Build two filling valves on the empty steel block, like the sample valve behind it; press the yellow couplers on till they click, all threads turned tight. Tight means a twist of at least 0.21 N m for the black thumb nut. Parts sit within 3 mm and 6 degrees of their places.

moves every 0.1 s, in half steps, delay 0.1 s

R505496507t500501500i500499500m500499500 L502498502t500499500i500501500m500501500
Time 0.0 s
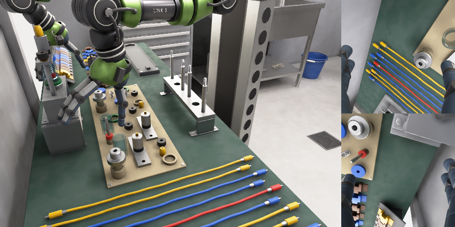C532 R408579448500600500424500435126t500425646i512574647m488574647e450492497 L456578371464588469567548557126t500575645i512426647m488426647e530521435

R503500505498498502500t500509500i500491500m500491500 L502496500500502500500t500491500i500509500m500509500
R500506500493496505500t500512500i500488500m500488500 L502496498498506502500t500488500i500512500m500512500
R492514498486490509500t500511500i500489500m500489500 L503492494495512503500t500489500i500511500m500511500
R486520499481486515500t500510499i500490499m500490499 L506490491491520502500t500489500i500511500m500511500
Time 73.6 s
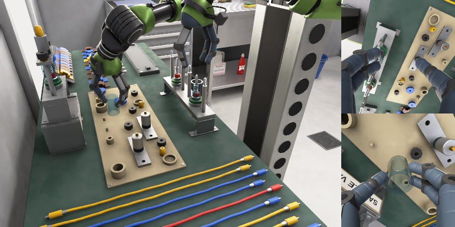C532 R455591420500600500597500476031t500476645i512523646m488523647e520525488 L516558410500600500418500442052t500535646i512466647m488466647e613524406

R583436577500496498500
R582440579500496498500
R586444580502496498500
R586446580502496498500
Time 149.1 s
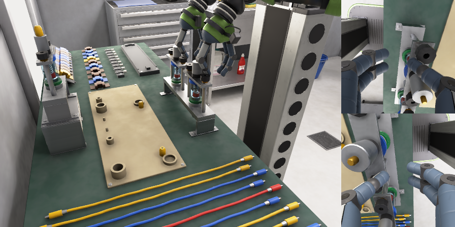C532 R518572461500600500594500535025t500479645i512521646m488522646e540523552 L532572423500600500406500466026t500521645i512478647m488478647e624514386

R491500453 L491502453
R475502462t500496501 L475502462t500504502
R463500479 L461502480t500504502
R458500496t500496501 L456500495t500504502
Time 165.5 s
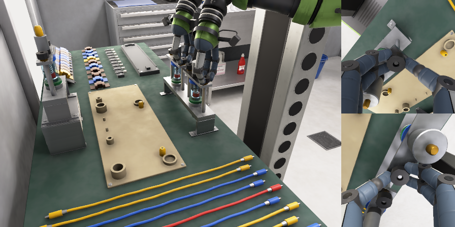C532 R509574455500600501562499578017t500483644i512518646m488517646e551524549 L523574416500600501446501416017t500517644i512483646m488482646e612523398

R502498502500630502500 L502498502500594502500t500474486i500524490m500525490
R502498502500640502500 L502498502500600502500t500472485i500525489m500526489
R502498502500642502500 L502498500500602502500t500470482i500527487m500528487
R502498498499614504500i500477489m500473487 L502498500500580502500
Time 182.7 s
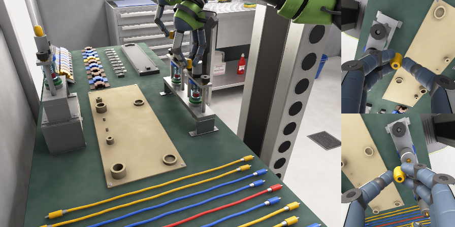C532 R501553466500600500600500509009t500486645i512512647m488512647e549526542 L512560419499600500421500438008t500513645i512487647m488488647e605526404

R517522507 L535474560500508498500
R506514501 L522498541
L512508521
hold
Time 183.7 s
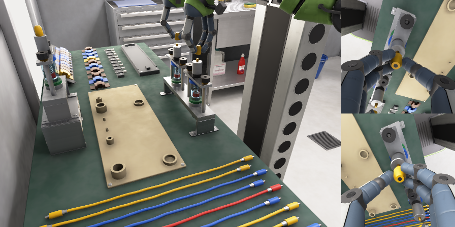C532 R504556468500600501600500509009t500486645i512512647m488512647e549525547 L519556429500600500419500442008t500513645i512487647m488488647e603526397

L500502500
hold
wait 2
R500506500 L500504502502500500500
R498512500 L498510502
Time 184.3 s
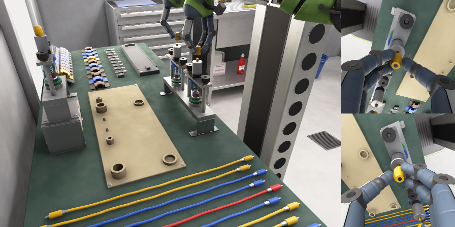C532 R504556468500600501600500509009t500486645i512512647m488512647e549525547 L518556429500600500418500443008t500513645i512487647m488488647e603526397

R500518500 L500518500
R500520500498498500500 L500520500
R502522500 L502520500
R502520502 L502520500
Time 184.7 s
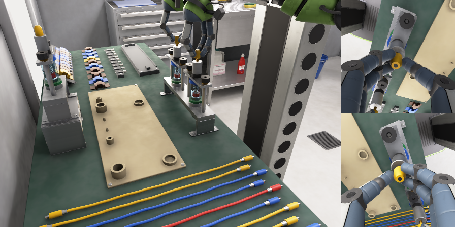C532 R504559467500600500600500509009t500486645i512512647m488512647e549524548 L518559429500600501418501443008t500513645i512487647m488488647e604526397

R502514502
R500506500
hold
hold
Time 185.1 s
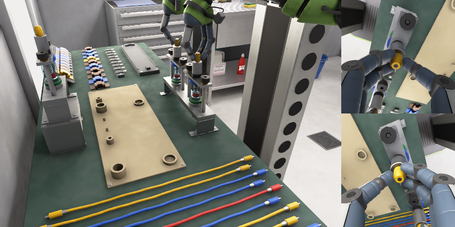C532 R504561468500600500600500510009t500486645i512512646m488512646e550524549 L518561429500600501418501443008t500513645i512487647m488488647e605525396

Rt500503499i500497499m500498499 L500502500t500497499i500503499m500503499
Rt500499500i500499500m500499500 Lt500499500i500501500m500500501
Rt500498500i500501500m500502500 Lt500501500i500498500m500498500
Rt500497500i500503500m500503500 Lt500503500i500497500m500497500
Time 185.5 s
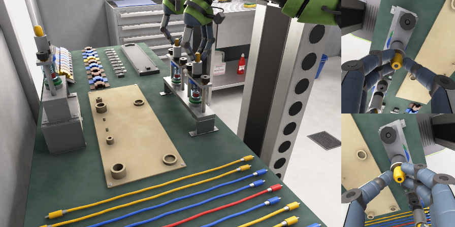C532 R504561468500600500600500510010t500485645i512513646m488512647e550524549 L518561429500600501418501443009t500514645i512487647m488488647e605525396

Rt500497500i500504500m500504500 Lt500504500i500496500m500496500
Rt500492500i500509500m500510500 Lt500508500i500492500m500490500
Rt500491500i500510500m500511500 Lt500510500i500490500m500489500
hold
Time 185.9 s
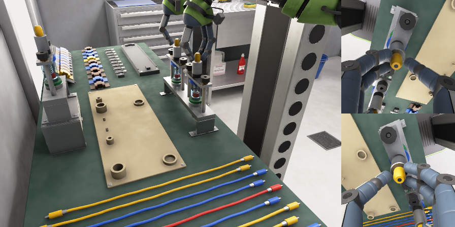C532 R504562468500600500600500510026t500478645i512520646m488520647e550524549 L518562429500600501418501443025t500522645i512479647m488479647e605525396

Lm500496499
Ri500502500
R502508500t500492500i500508500m500508500 L502508500t500507500i500493500m500493500
R504526501t500486500i500514500m500513500 L506524503t500513500i500487500m500486500
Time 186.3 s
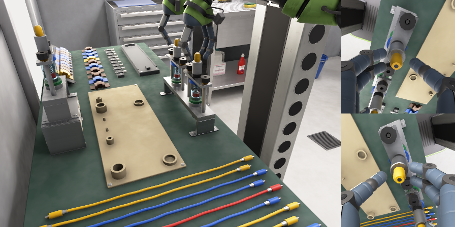C532 R504562468500600500600500510036t500473645i512526647m488526647e550524549 L518562429500600501418501443036t500527645i512474647m488474646e605525396

R504550503t500488500 L506550503498500500500
R504574501 L506574503m500492500
R504584503i500503500 L504584501
R502580500 L502580500
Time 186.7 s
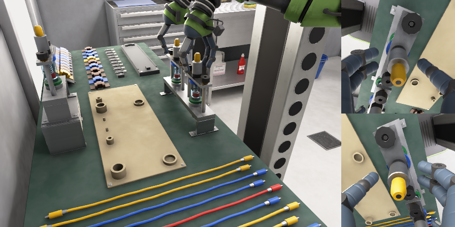C532 R505571468500600500600500510059t500462645i512537647m488537647e550523550 L519571430501600500418500443058t500538645i512463647m488463647e606525395

R502566500 L500566500
R500550500 L500550500
R500536500 L502536498
R500526500 L502526500
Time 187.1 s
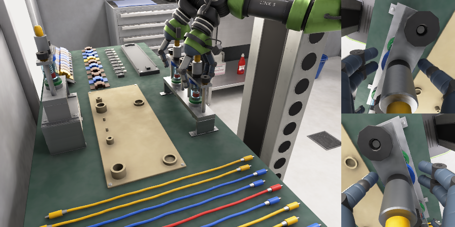C532 R505583468500600500600500510059t500461645i512538647m488537647e550523551 L519583430500600500418500442059t500539645i512462647m488462647e606524395

R502526502 L502528498
R502532502 L502532498
R500532502 L503534496
hold
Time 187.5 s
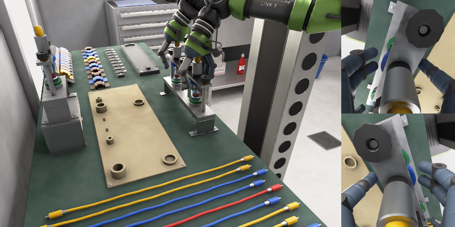C532 R505583467500600498600500510059t500461645i512538647m488537647e550523551 L519583430499600501418500443059t500539645i512462647m488462647e606524395

R499522504 L503522496
R501504504 L503504496
R499474504 L501474496
R500434502 L500434498
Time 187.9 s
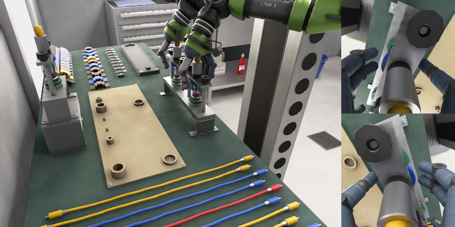C532 R505583468501600499600500510059t500461645i512538647m488537647e551523551 L519583430500600501418501442059t500539645i512462647m488462647e606525395

R500402500t500508500i500492500m500492500 L500402500t500492500i500509500m500509500
R500392500t500502500i500498500m500498500 L502392500t500498500i500502500m500502500
R500412502t500506499i500496499m500496499 L502414498t500494499i500505499m500504499
R500444502t500505500i500494500m500494500 L500444498t500495500i500506500m500506500
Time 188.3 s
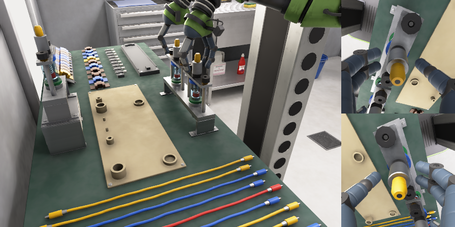C532 R504567468500600499600500510052t500465645i512534647m488534647e550523550 L519567430500600500418500443051t500535645i512466647m488466647e606525395

R500472500502500500500t500512500i500488500m500488500 L498472500t500488500i500512500m500512500
Rt500511500i500489500m500489500 Lt500489500i500512500m500512500
Rt500505500i500496500m500496500 Lt500498500i500501500m500501500
Rt500504499i500497499m500497499 Lt500495499i500504499m500504499
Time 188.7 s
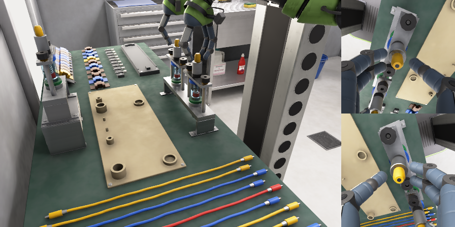C532 R504562468500600500600500510030t500477645i512523646m488523646e550524549 L518562429500600500418500443030t500524645i512477647m488477647e604525396

Rt500502500i500497500m500497500 Lt500497500i500504500m500504500
Rt500504500i500496500m500496500
Rt500503501i500496501 Lt500497500i500505500m500504500
Rt500503500i500496500m500496500 Lt500496500i500505500m500505500
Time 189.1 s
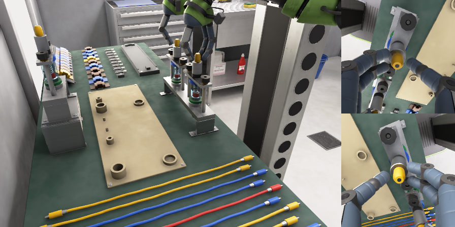C532 R504562468500600500600500510024t500480645i512520646m488520646e550524549 L518562429500600500418500443023t500521645i512481647m488481646e604525396

Rt500504500i500495500m500496500 Li500505500m500505500
Rt500505500i500495500m500496500 Lt500496501i500505500m500505500
Ri500495500m500496500 Lt500496501i500505500m500505500
Rt500504500i500495500m500496500 Lt500496500i500505500m500505500
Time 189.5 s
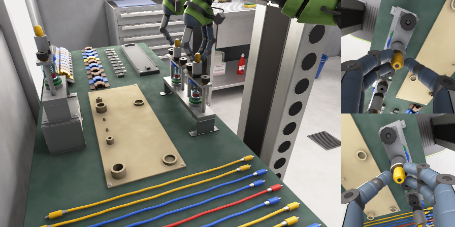C532 R504562468500600500600500510015t500484645i512516647m488516646e550524549 L518562429500600500418500443014t500517645i512486647m488485646e604525396

Rt500505500i500495500m500496500 Lt500495500i500502500m500505500
Rt500499500i500495500m500496500 Lt500499500i500500499m500505500
Rt500499500i500499500m500496500 Lt500498499i500503499m500501499
Rt500504499i500498499m500499500 Lt500495497i500506498m500503498
Rt500507498i500497498m500499499 Lt500495498i500505499m500501499
Rt500506498i500498499 Li500504499m500502499
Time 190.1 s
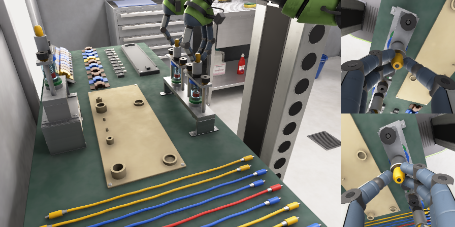C532 R504562468500600500600500510010t500485646i512512647m488513647e550524549 L518562429500600500418500443009t500515645i512488647m488489646e604525396

Ri500497499 Lt500496499i500503499
R502498500t500504499m500498499 L502498500
R502496500 L502496500i500504499
R502494500 L502494500
R502492500 L502492500
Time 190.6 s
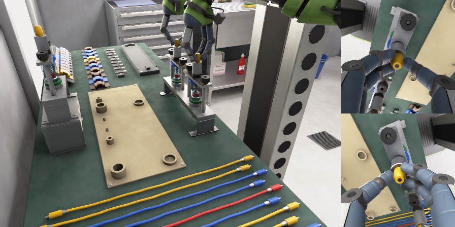C532 R504562468500600500600500510010t500486646i512512647m488513646e550524549 L518562429500600500418500443009t500515646i512488647m488489646e604525396

Rt500505498m500497499 Lt500495498
Ri500496499 Lm500503499
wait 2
R502496500t500503499i500498499m500498500 L502496500t500497499i500503499m500502499
Rt500501500i500499500m500499500 L502494500t500499500i500501500m500501500
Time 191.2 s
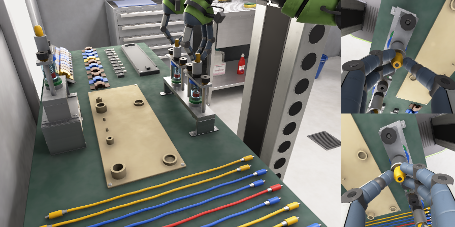C532 R504561468500600500600500510009t500486646i512512647m488513646e550524549 L518561429501600500418500443009t500515646i512488647m488489646e604525396

R502494500t500499500i500501500m500501500 Lt500501500i500499500m500499500
R502492500t500497500i500503500m500503500 L502492500t500503500i500497500m500497500
R502488500t500496500i500504500m500504500 L502490500t500504500i500496500m500496500
R500482500t500495500i500507500m500506500 L500482500t500505500i500493500m500494500
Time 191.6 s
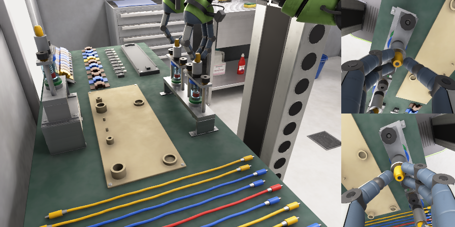C532 R504560468500600500600500510014t500484646i512514647m488515647e549524548 L519560429500600500418500443013t500517646i512486647m488487647e604525396

R498470502m500503500 L500470498t500503500i500495500m500495500
R491456502i500503500 L495456493i500497499m500496500
R469446510t500491500i500509500m500509500 L485446475t500509500i500491499m500490500
R446442518t500489499i500511499m500512500 L468442453t500511500i500489500m500488500
